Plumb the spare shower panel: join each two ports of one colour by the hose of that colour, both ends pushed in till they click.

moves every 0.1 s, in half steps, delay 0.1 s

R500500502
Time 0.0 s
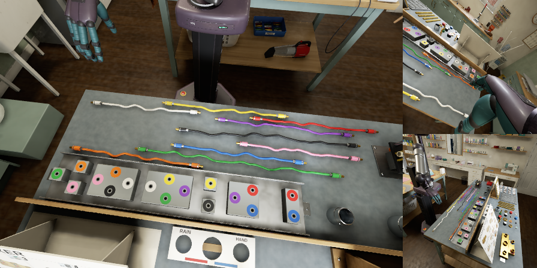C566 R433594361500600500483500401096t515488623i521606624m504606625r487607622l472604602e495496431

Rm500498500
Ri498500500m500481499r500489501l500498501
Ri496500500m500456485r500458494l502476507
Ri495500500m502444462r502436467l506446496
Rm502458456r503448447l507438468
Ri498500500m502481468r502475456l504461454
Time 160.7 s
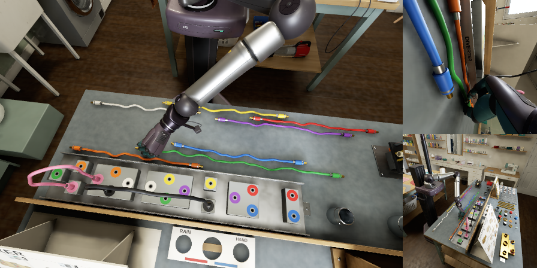C566 R450660304426567507485493401005t514531624i517558625m507544563r490542556l478542551e553570356

Rt501496500i499508500m500500502r500499502l501498502
Rt501496500i498509500m500499507r500499504l500499503
Ri498508500m500500509l501498505
Rt502497500i498502500m500499507r500501505
Rt503497501i500499500m500500502r500500505l500500503
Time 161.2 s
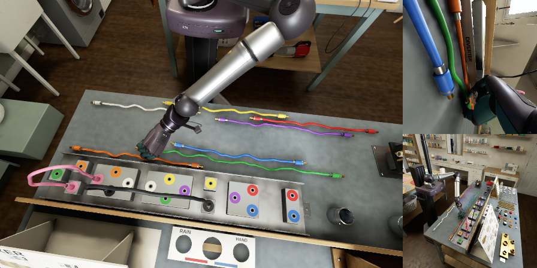C566 R450660304426567507485493401013t513527624i515568625m507543570r490541561l478540556e553570356

Rm500500502r500499504l500500502
Ri500498500r500499503l500500502
Rt504498501
Rm499501502
hold
R497484503t505498501
R497462503504500499500
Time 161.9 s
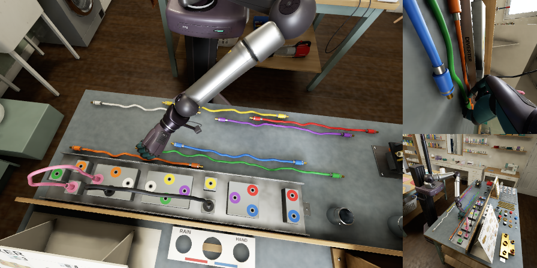C566 R450660304426567507485493401013t514527624i515566625m506544574r490540566l478539559e553570356

R496446501509500498500
R496442499511500498500t498502499
R496456501509500498500t497503499
hold
hold
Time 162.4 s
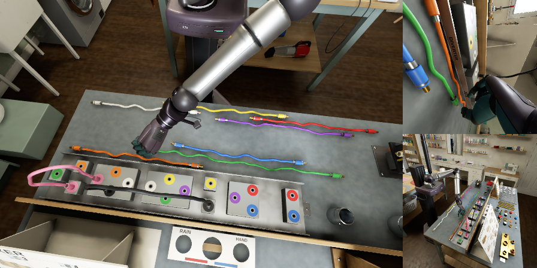C566 R450650304427567510485499401013t516527624i515566625m506544574r490540566l478539559e551558356

hold
R501522504493500503500
R505544507487498505500
R505558507
R501550506
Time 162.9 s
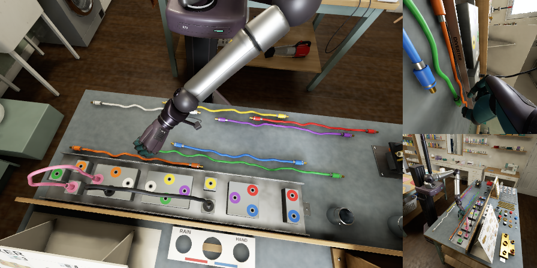C566 R450655305426566508486495401013t515527624i515566625m506544574r490540566l478539559e552562356

R497532503496500501500
R497516503
hold
hold
hold
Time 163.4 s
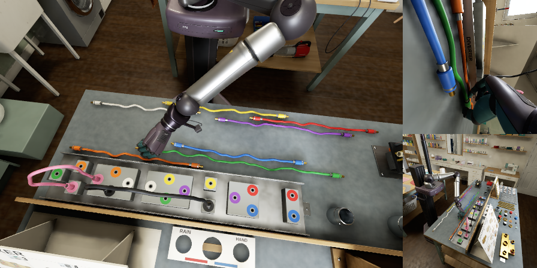C566 R450660305425566506486493401012t514528624i515566625m506544574r490540566l478539559e554571357

Rt501504500i500496500
hold
Rt501504500i500495500
Rt501504500i500495500
Rt501504500i500495500
Rt501504500i500495500
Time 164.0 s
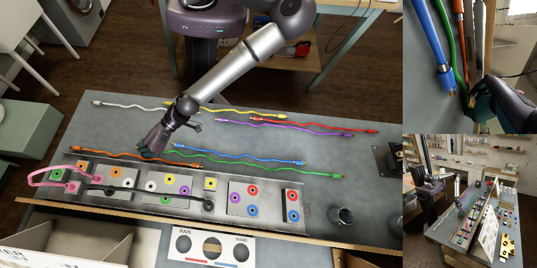C566 R450660305425566506486493401006t514531624i515561626m506544574r490540566l478539559e554571357

Rt502504499i501495498
Rt503516495i503484494m500500497r500500498l501500499
Rt503522491i504478490r500500497l501500497
Rt502514495i502487495
Rt502513496m501500497r500500497
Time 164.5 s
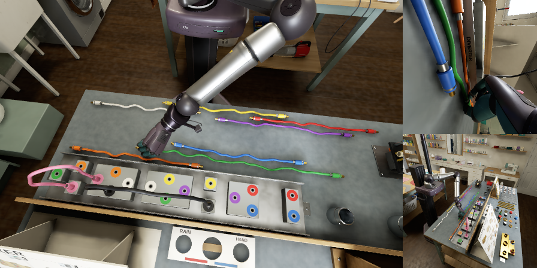C566 R450660305425566506486493401002t514534624i516558625m506544572r490540564l479539557e554571357

Rr500500497l500500498
Rm500500497l500500498
Rm500500497r500500497l500501498
hold
Rm500500497r500500497l500501498
hold
Rm500500497r500501498l500501498
hold
Rm500500497l500501499
R498484502t503516495i503485495m500501498r499501499
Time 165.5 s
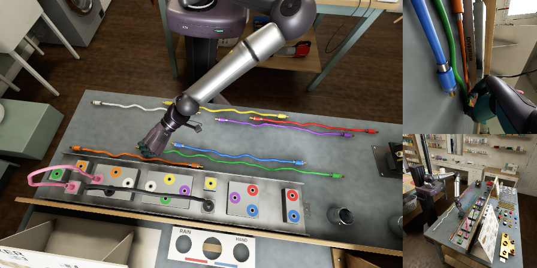C566 R450660305425566506486493401003t514533624i516558625m507544565r491541557l478541552e554571357

R493460503i503485494
R473438502r499501499
R439428505i502484494r500502499
R404438507
R377460509
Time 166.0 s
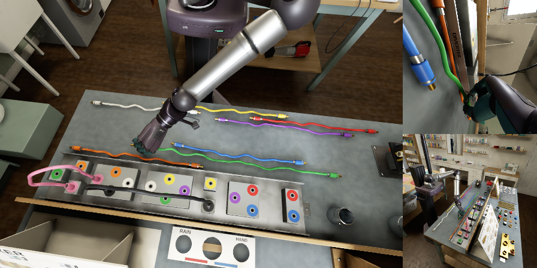C566 R447652305425566506486493401003t515533624i517558625m507545563r490542556l478542551e550561355

R365478508
R360488509
R362488511
R361488513
R361486515
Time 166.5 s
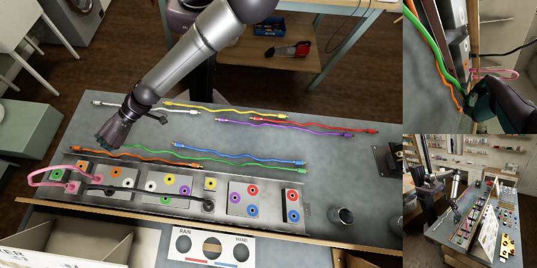C566 R419646306425566506486493401003t515533624i516558625m507545563r490543556l478542551e522551342

R363486518
R362484520
R362484520
R362486520t503520493i503481492
R364486520t503524491i503477490
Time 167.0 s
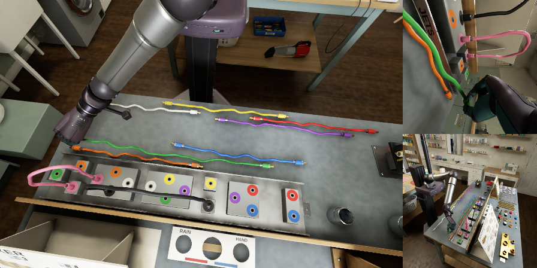C566 R389643309425566506486493401003t515533624i516558625m507545563r490543556l478542551e492547340

R368484521498498498500t504527489i504474488
R377484519494498492500t504530487i503471485
R394484517485496484500t506532484i502468482
R418486510473494473500t508534483i505467481
R445486500465494465500
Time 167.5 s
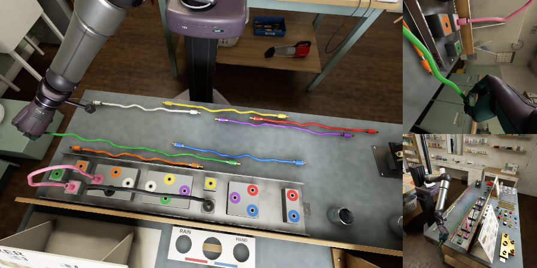C566 R361641312428569503486491401002t512535624i517558625m507545563r490543556l478542551e463545348

R473486485462494460500
R495488476462496460500
R510492476462498459500
R518494477462500459500
R519494480465504457500t508527488i505473486l500500499
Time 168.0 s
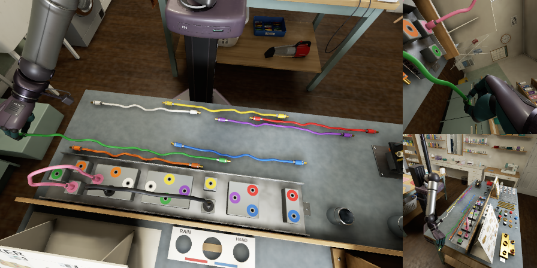C566 R355639309450584481484469406002t513535624i516558625m507545563r490543556l478542551e442541364

R521496480465508455500t507519493i503480492m500500499r500501499
R521496480467510456500t507515495i502485494
R522498483470512454500
R521498482471516454500
R521498482473518455500
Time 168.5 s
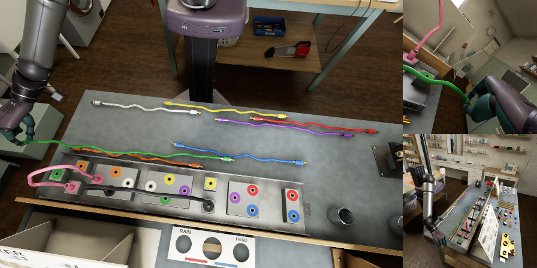C566 R360639303477589461466455418003t516533624i516558625m507545562r490544555l478542550e434542371

R521500482475520455500t502516494m500500501r500499500
R523500481478520454500
R523500481480522454500
R523498481482524453500
R523498481482524453500
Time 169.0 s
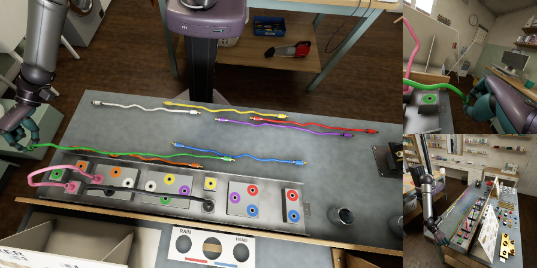C566 R365639298500585447439458433004t515533624i516558625m507545563r490543555l478542550e431544374

R523498479484526453500
R526500477486526454500
R528500476488526452500e505496497
R531498474490526453500
R536498467494524455500
